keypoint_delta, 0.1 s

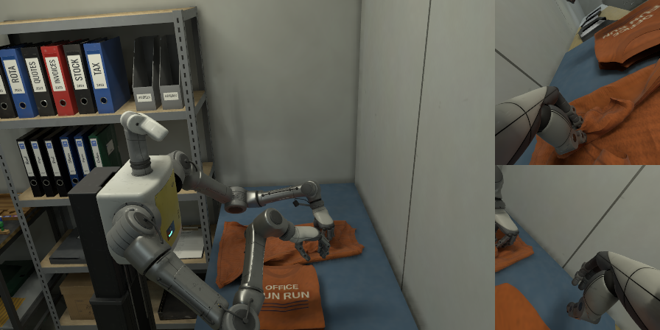R 170 854 1168, 25 97 6, 94 -26 22, 32, tips 15 27 134, 25 75 135, 6 75 135, -11 75 131. L 258 1039 1512, 0 100 0, -42 0 91, 0, tips 16 -35 134, 24 -51 135, 5 -51 136, -11 -52 131. Base. Camera 1077, -3 40 92, 100 7 0

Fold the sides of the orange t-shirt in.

R500500500504499501496501499t500499500i500501500m500500500 L500500500t503474490i498509495m501502496r500493501 B500500500
